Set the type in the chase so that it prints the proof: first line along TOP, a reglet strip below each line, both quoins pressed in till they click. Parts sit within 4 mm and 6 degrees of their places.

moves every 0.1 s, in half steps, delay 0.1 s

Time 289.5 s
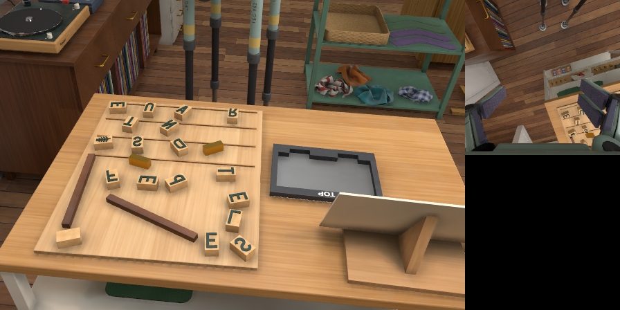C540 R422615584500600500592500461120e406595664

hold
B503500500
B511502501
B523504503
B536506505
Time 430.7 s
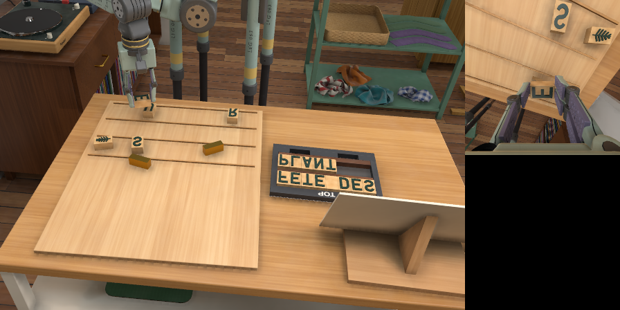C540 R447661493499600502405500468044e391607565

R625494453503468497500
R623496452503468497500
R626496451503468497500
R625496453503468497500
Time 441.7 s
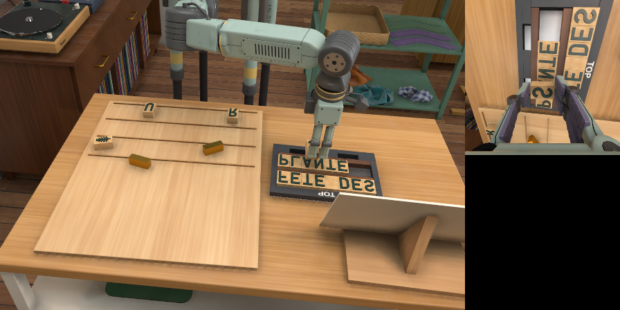C540 R556661448501599512493512401044e479611486

R602510483500504500500
R578506487500504500500
R549506491
R524510494
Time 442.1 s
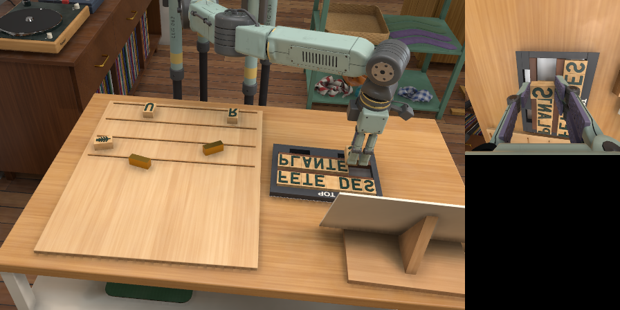C540 R578662445501599514489514402044e505614490

R507518495
R500518497
R498514499
hold
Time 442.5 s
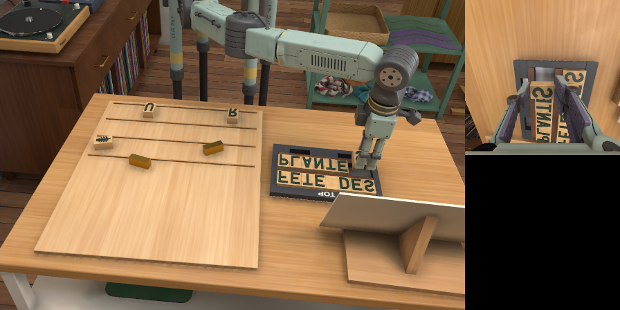C540 R581665445501599514489514402044e509616491

hold
hold
R500512500
R500524500
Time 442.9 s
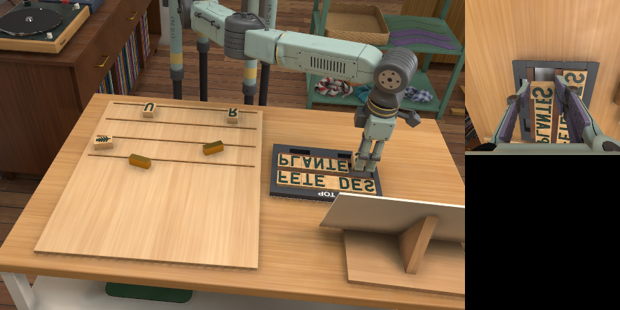C540 R581666444501599514489514402044e509616491

R498524496
R497510495
R497506497493500499500
R496508502483500502500
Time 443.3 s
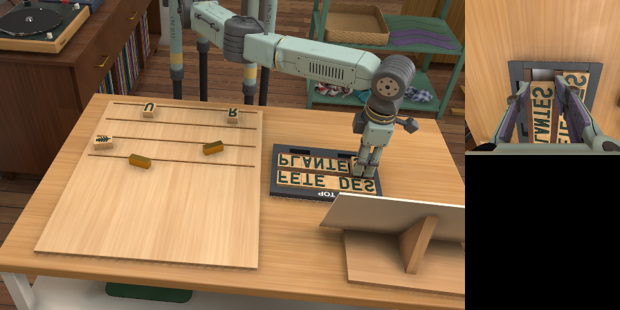C540 R581669444501599514489514402044e509618490

R493514505480500502500
R493516505482500503500
R495514503
R493510502
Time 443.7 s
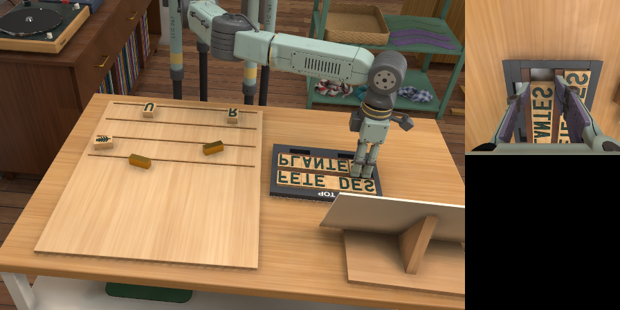C540 R580672445500600500489500401044e501616488

hold
R497502500500500500500
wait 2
R499502502500500500510
R499502502500500500506
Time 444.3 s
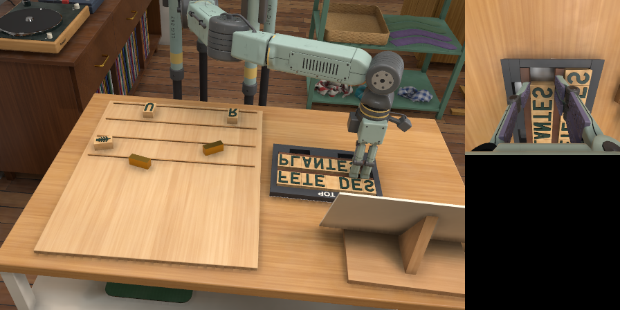C540 R579673445500600500489500401044e500616488

hold
hold
R500492500
R501482498
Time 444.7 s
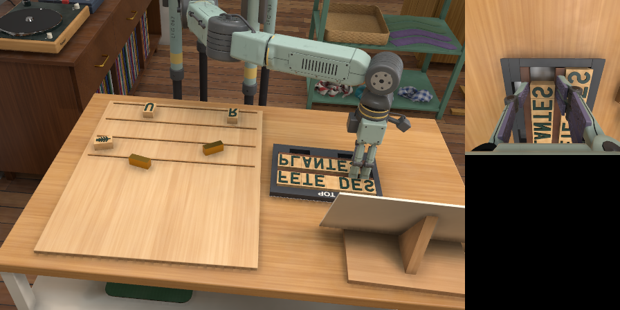C540 R579673445500600500489500401051e499616488

R492466501500502500504
R475456502500506500500
R446458505500512500500
R419474510500518500500
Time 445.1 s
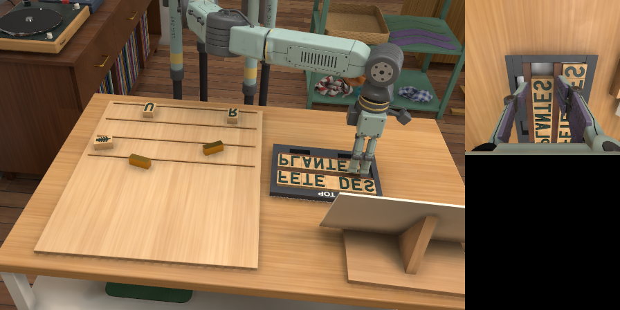C540 R577667446500600500487500401054e497613488

R392490511500524500500
R375492513502530501500
R368492515502530501500
R368492515502530501500
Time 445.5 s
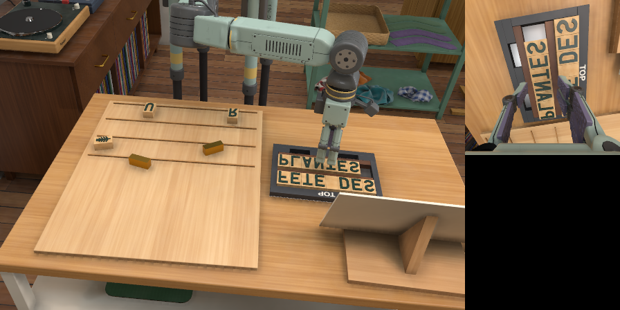C540 R556663448500600499471499404054e475608487

R366494514503530500500
R371496515503530500500
R368496515502530501500
R368496515502530501500
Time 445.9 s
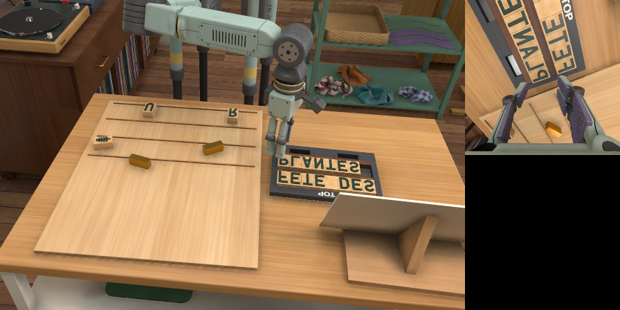C540 R529662451501600499451500413054e449604493

R366498514502532501500
R371500515503530500500
R365500515502530501500
R368498515502530501500
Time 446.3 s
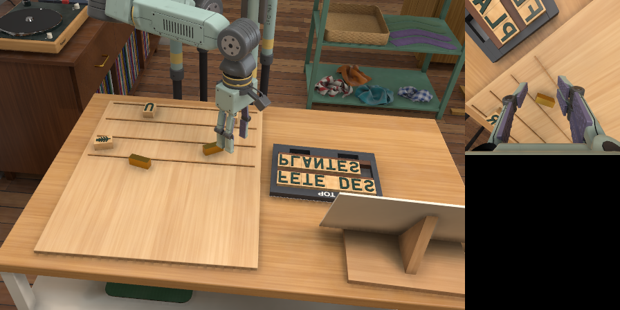C540 R502661454500600499433500426055e427602506

R369496514502530501500
R369496514502530501500
R366496514502530501500
R367498517502530501500
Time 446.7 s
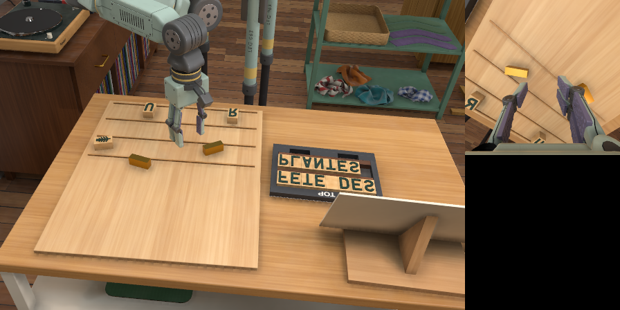C540 R474661456500600499419500442055e411601522

R368498515500530500500
R371500515500530500500
R375500513502528501500
R383500512502526501500
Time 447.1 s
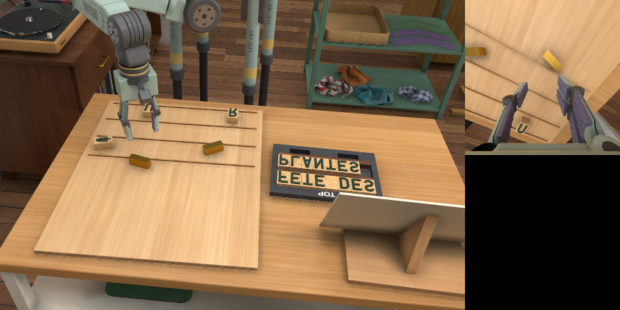C540 R446660460501600499408500461054e401602538

R403500510502522501500
R434500508499516502500
R461506504499510502500
R486516501
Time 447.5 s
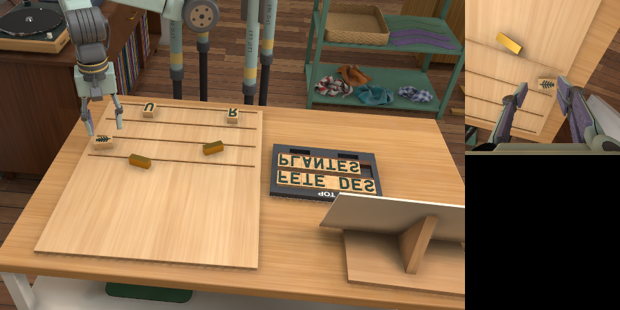C540 R426660462501600500403500476055e397603547

R497520500
R501514498
R500508500
hold
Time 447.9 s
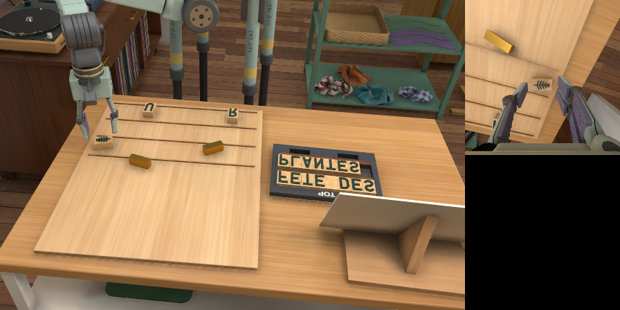C540 R424663462500600500403500478055e396605548

hold
hold
R502514501
R502528501
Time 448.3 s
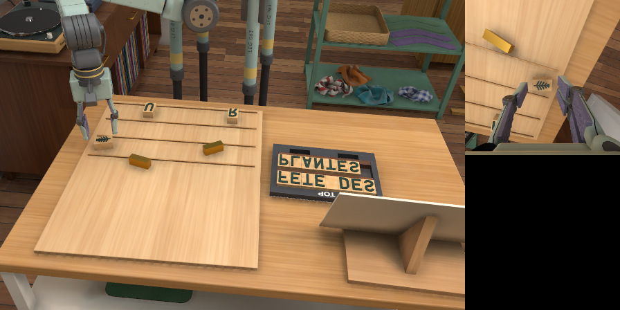C540 R424664462500600500403500478055e396605548

R500534503
R500530500
R500522500
R500514500500500500485
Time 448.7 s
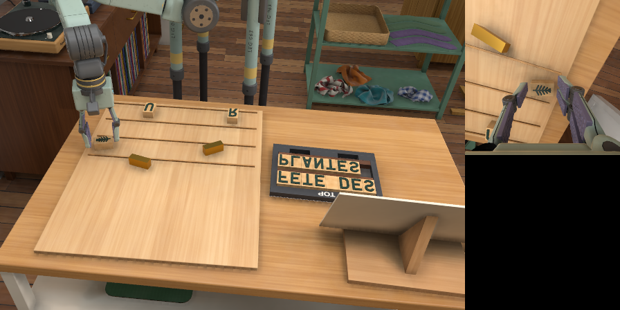C540 R424670462500600500403500478055e395607548

hold
R500502500
hold
hold
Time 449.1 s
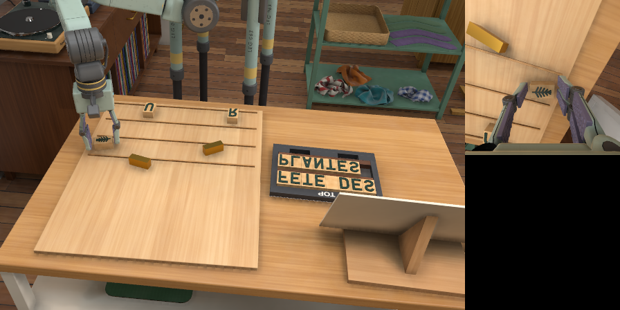C540 R424672462500600500403500478054e395608548

hold
hold
hold
R500500500500500500493
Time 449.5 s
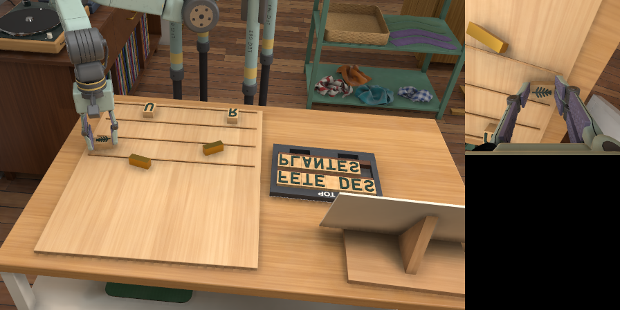C540 R424672462500600500403500478045e395608548

R500500500500500500504
R500496500
R500480500
R503462500500498500500
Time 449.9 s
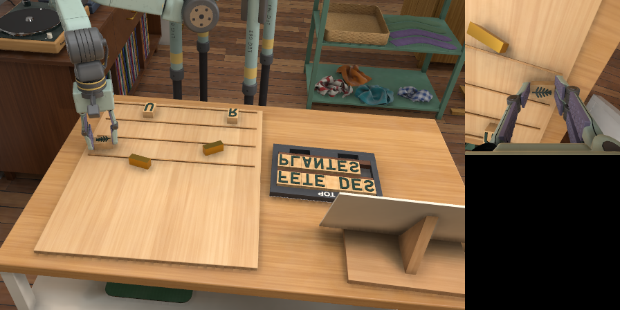C540 R424671462500600500403500478044e395608548

R517454498502496501500
R537458497502492501500
R567472491503486500500
R593484489503480500500
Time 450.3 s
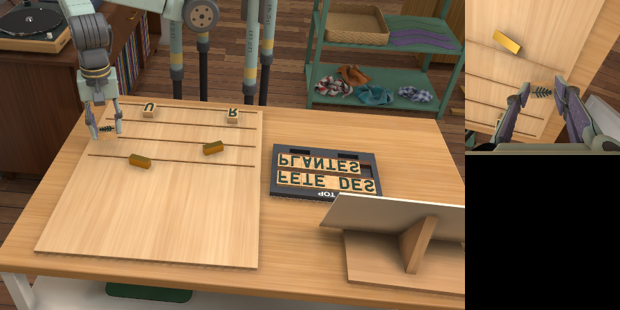C540 R429662462500600500404500474044e397604547

R614492485503476500500
R624494486503474497500
R629494485503472497500
R626494485503472497500
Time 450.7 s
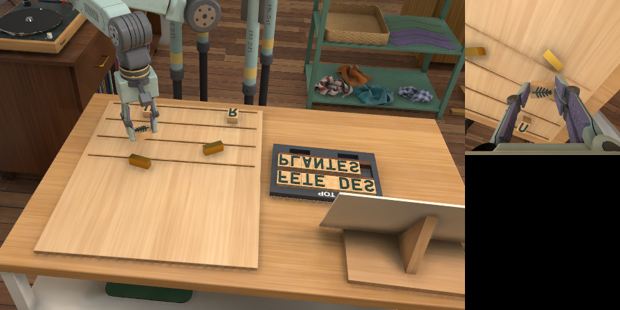C540 R453661459500600503410501457044e402602535

R626494485504472498500
R625496484504474498500
R626496485503474497500
R624496486501474498500
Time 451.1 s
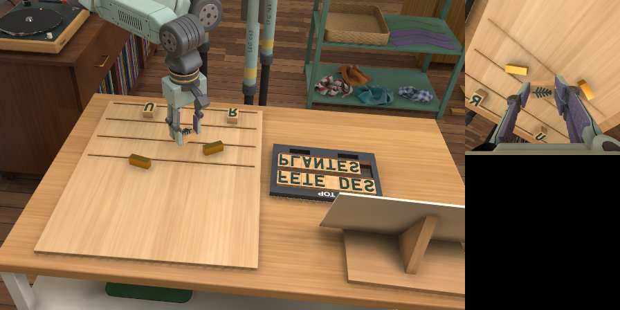C540 R480660456500600506420503440044e414601518

R626498485500472497500
R628500484503472497500
R628500484503472497500
R626500485503472497500
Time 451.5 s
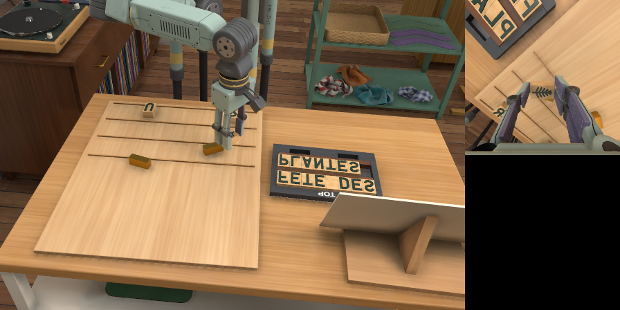C540 R506659453500600508434506426044e431602503

R629502485501472496500
R625504484501474496500
R625504484501474496500
R625504484501474496500
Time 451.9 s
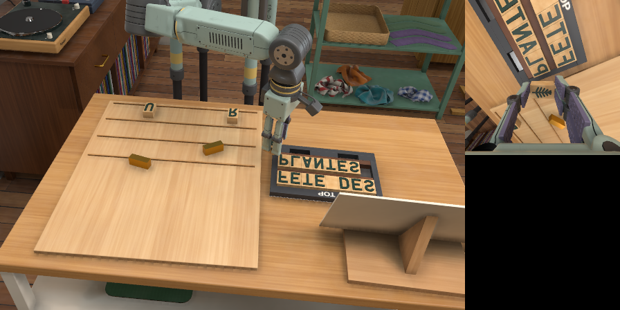C540 R533660450500599510450509414044e453605492

R626506485501472496500
R624508486501474496500
R628506484501474496500
R628506484501474496500
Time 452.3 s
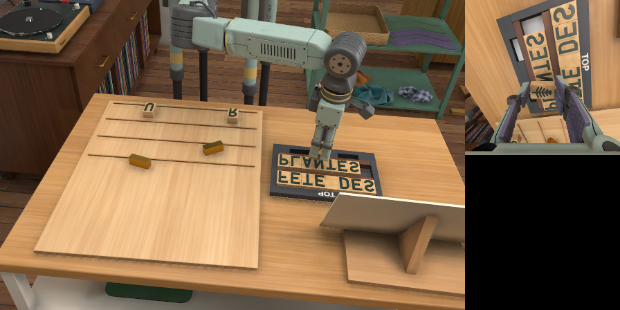C540 R560661447501599513468512406044e479609487

R616508485499476494500
R604506485499478494500
R580506488498482496500
R553506492498488499500
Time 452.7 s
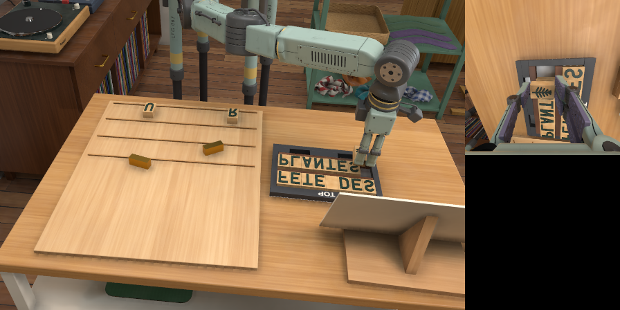C540 R583662445502599515485515402044e510614491

R524512494
R507516495498498499500
R498516496
R498512499
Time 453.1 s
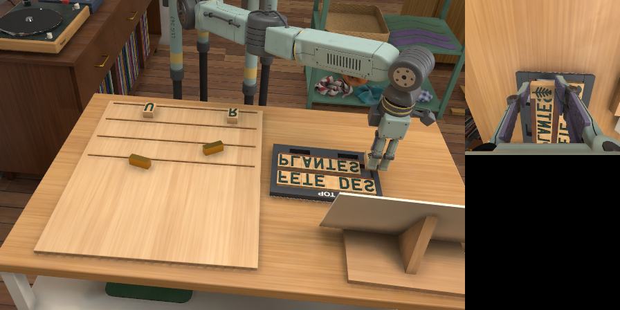C540 R588665444501599514489514402044e522617497

hold
hold
hold
R500508500
R498516499
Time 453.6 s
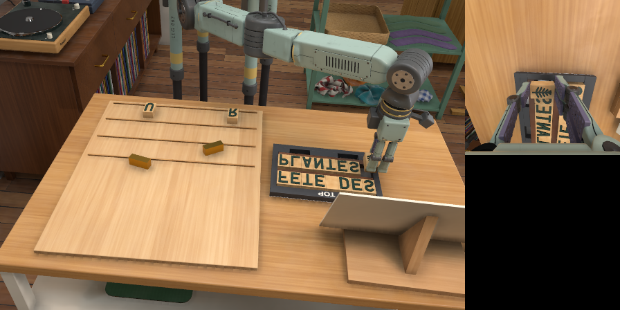C540 R588666444502599514489514402044e521618496

R493516499
R486508501
R489504501
R497504500
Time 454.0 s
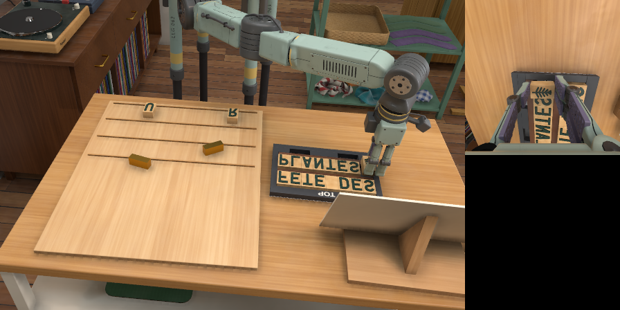C540 R587668444501599514489514402044e517618494

R503506497
R499506494
R500506497493500502500
R500508500485500503500
